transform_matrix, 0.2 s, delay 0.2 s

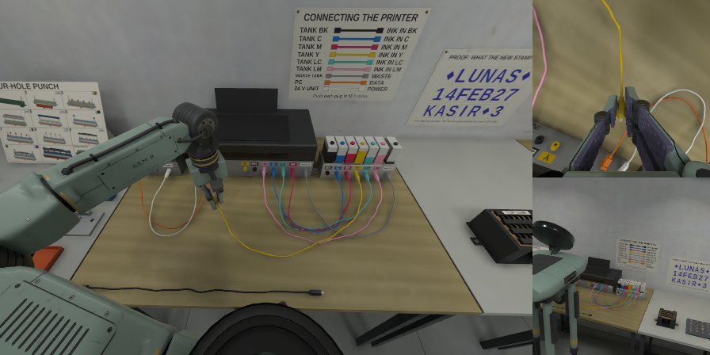R 627 144 91, -1 -1 -100, -47 88 0, 11. Base. Head 0 45. Camera 237 0 570, 71 0 -71, 0 -100 0
matrix: -0.881 -0.473 -0.006 0.627 -0.473 0.881 -0.005 0.144 0.008 -0.001 -1.000 0.091; gripper: 0.011
base: 0.000 0.000 0.000
head: 0.000 0.787

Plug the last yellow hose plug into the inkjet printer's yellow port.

matrix: -1.000 -0.012 -0.001 0.724 -0.012 1.000 -0.004 0.090 0.001 -0.004 -1.000 0.085; gripper: 0.000
